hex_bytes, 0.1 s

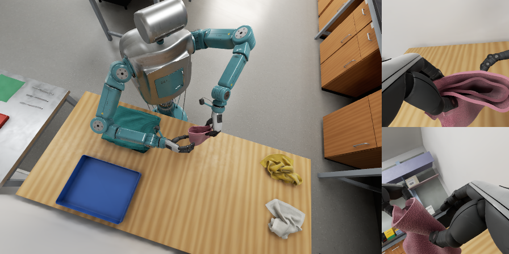R 56 802 230, 92 9 39, 40 -38 -84, 44, tips 15 18 125, 21 76 126, 4 76 125. L 146 762 270, -34 93 -15, -39 0 92, 10, tips 14 -30 125, 21 -55 126, 4 -54 127. Base. Camera 1887, 7 93 36, 100 -7 0

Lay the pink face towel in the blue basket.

8008008008008008008B6800800800800800800800800800800800800800800800FFF800800800800800800800800800800800800
